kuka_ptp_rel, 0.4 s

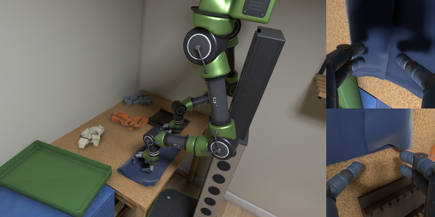R joints -41 -30 104 8 -82 47, 251 -117 55, 48 -6 -88, 87 -12 48, 54, tips 0 -36 145, 12 35 147, -12 35 147. L joints -10 -31 103 0 -81 2, 287 185 48, 52 -7 -85, -84 12 -52, 45, tips 0 31 145, 12 -30 147, -12 -30 147. Torso joints 816. Base. Camera -36 956 939, 25 -81 -52, -92 -37 13

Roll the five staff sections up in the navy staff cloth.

R: PTP_REL {A1 2.56, A2 2.19, A3 1.93, A4 3.07, A5 -8.25, A6 -1.65}
R: GRIP(54.4)
L: PTP_REL {A1 0.12, A2 0.81, A3 0.59, A4 0.23, A5 -7.08, A6 -0.09}
L: GRIP(45.3)
